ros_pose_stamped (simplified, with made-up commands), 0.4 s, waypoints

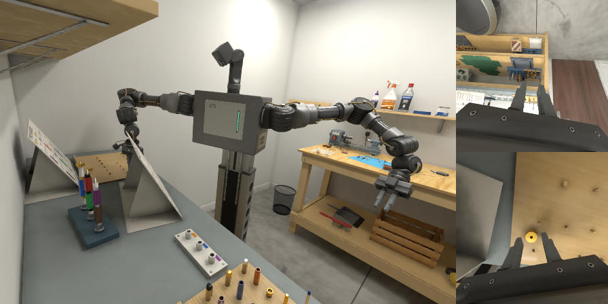R 278 -451 901, 0 0 -100, 1 -100 0, 38. L 94 702 975, 59 -32 -74, 54 84 7, 22. Base. Camera 1010 447 1341, -87 -40 -28, -44 89 9
right_pose: {position: {x: 0.2776, y: -0.4511, z: 0.9007}, orientation: {x: -1.000, y: -0.007, z: 0.002, w: 0.000}}
right_gripper: {position: 0.0376}
left_pose: {position: {x: 0.0939, y: 0.7016, z: 0.9746}, orientation: {x: 0.275, y: 0.892, z: -0.071, w: 0.352}}
left_gripper: {position: 0.0224}
base: {forward: 0.0000, left: 0.0000, turn_left: 0.000}

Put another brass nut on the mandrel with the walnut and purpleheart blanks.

right_pose: {position: {x: 0.2773, y: -0.4504, z: 0.8822}, orientation: {x: -1.000, y: -0.007, z: 0.002, w: 0.001}}
left_pose: {position: {x: 0.0943, y: 0.7013, z: 0.9748}, orientation: {x: 0.275, y: 0.892, z: -0.071, w: 0.351}}
